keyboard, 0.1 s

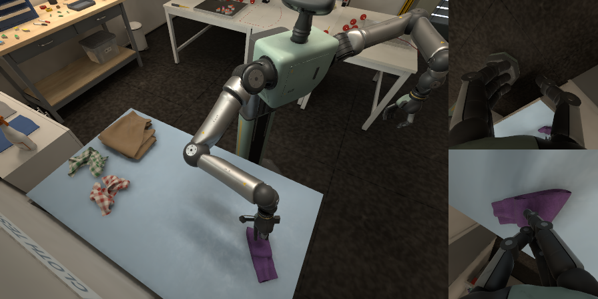R 157 914 233, 1 94 -33, -3 33 94, 0, tips 0 20 140, 23 9 155, 0 30 157, -23 9 156. L 830 739 731, 0 100 0, 27 0 -96, 43, tips 0 31 145, 23 -30 146, 0 -30 147, -23 -30 147. Base. Camera 1824, 0 80 60, 100 0 0

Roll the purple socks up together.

R> f3 i3 e1 thumb 0 -1 1
